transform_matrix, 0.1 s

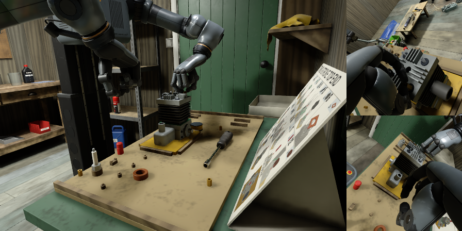R 464 -289 216, 0 0 -100, -5 100 0, 0, tips 17 34 107, 25 58 109, 6 44 75, -13 40 67. L 482 -2 178, 0 0 -100, 46 89 0, 0, tips 17 -36 108, 25 -58 110, 6 -45 63, -14 -42 57. Base. Camera 848 -650 301, -53 81 -26, 84 54 -5
right matrix: -0.999 -0.051 0.000 0.464 -0.051 0.999 0.002 -0.289 0.000 0.002 -1.000 0.216; gripper: 0.000; thumb: 0.017 0.034 0.107; index: 0.025 0.058 0.109; middle: 0.006 0.044 0.075; ring: -0.013 0.040 0.067
left matrix: -0.886 0.465 -0.001 0.482 0.465 0.886 -0.003 -0.002 0.000 -0.003 -1.000 0.178; gripper: 0.000; thumb: 0.017 -0.036 0.108; index: 0.025 -0.058 0.110; middle: 0.006 -0.045 0.063; ring: -0.014 -0.042 0.057
base: 0.000 0.000 0.000

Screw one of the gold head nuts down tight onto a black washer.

right index: 0.025 0.058 0.108
left matrix: -0.885 0.465 -0.001 0.482 0.465 0.885 -0.002 -0.002 0.000 -0.002 -1.000 0.178; gripper: 0.003; thumb: 0.017 -0.034 0.108; index: 0.025 -0.060 0.110; middle: 0.006 -0.044 0.064; ring: -0.013 -0.042 0.057
